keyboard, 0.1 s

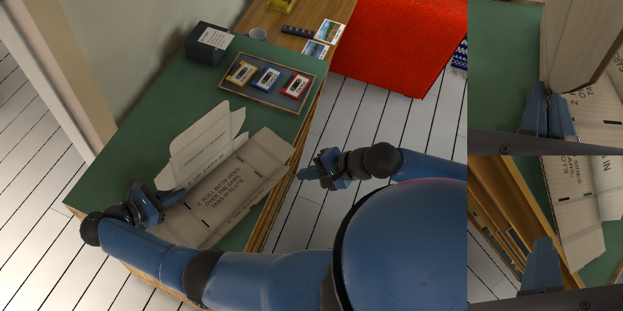R 181 843 456, -61 75 25, -51 -62 59, 0. L -145 862 415, 71 38 60, 65 -4 -76, 6. Base. Camera 903, 0 85 52, 100 0 0

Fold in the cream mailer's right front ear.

R> a11 f12 w7 l1 L> x6
